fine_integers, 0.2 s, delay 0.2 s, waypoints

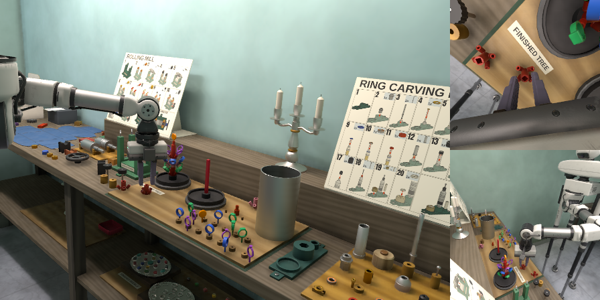R 716 89 51, 0 1 -100, 83 -55 -1, 23. Camera -34 -705 461, 80 54 -27, 58 -81 7
71619,8851,5137,-27625,-14833,5,2334

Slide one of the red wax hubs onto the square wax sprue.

71631,8837,4014,-27640,-14830,-6,1134
